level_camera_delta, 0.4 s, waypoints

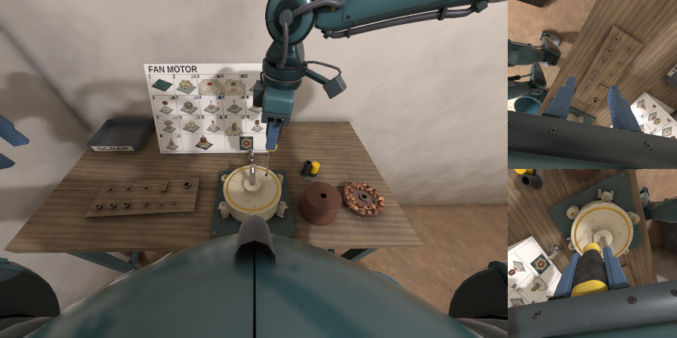R 40 256 302, -6 100 -1, -17 -2 -98, 29. L -388 196 205, 0 100 0, -34 0 94, 44. Base. Head 0 50. Camera 492, 0 77 64, 100 0 0

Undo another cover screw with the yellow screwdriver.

R492500515498573500471 L500500500 B500500500 E501500
